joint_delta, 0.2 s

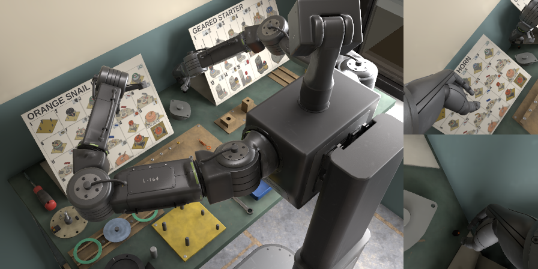R joints 85 13 -123 59 54 -45 58, 681 -130 46, 6 -34 -94, 98 20 0, 10, tips 13 23 105, 13 55 106, 6 36 62, -9 34 55, -18 33 50. L joints 79 64 -69 114 69 -71 35, 533 240 272, 0 0 -100, -97 26 0, 8, tips 13 -25 105, 13 -54 105, 6 -37 62, -8 -33 56, -18 -33 50. Torso joints 767. Base. Camera -320 649 1164, 51 -44 -74, -66 -75 -1

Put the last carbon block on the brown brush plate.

R497498500495498503501499t500501500i500499500m500500499l500500499 L500500500500500500500499t500500500i500500500m500500500r500500500l500500499 B500500500
